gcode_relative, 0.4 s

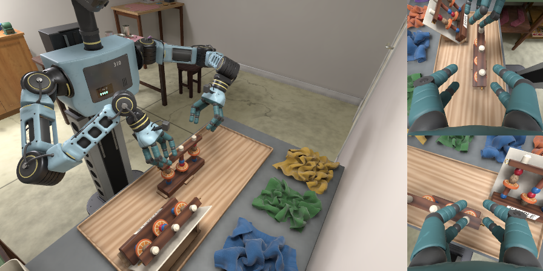R 500 -103 193, 48 19 -86, 33 -94 -3, 26, tips 19 -21 131, 19 21 131, -19 22 131, -19 -22 130. L 501 90 223, 0 -66 -75, -100 1 0, 60, tips 19 38 131, 19 -38 131, -19 -38 131, -19 38 131. Base. Camera 910 -487 736, -45 64 -63, 81 59 2

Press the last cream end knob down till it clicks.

T1 G91 G1 X-4.7 Y14.4 Z11.4 A0.0 B0.0 C0.0 S26.4
T1 M100 (ring) 0.0 0.6 0.9
T2 G91 G1 X1.0 Y-0.4 Z-0.5 A0.0 B0.0 C0.0 S59.7
